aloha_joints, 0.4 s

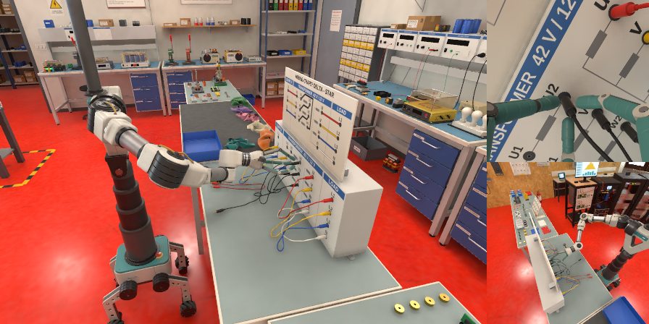R joints 74 60 -107 103 -25 -52 -63, 758 -302 1028, 98 -7 -20, -20 1 -98, 22, tips 0 -18 200, 14 9 200, -15 9 200. Torso joints 394. Base. Camera 258 -1279 1619, 24 85 -48, 96 -28 -1
[1.294, 1.044, -1.871, 1.802, -0.432, -0.914, -1.105, 0.12, 0.000, -0.018, 0.200, 0.014, 0.009, 0.200, -0.015, 0.009, 0.200, 0.394, 0.000, 0.000, 0.000]

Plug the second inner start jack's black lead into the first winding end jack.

[1.178, 1.025, -1.839, 1.725, -0.732, -0.996, -0.906, 0.12, 0.000, -0.017, 0.199, 0.014, 0.008, 0.200, -0.015, 0.009, 0.199, 0.394, 0.000, 0.000, 0.000]
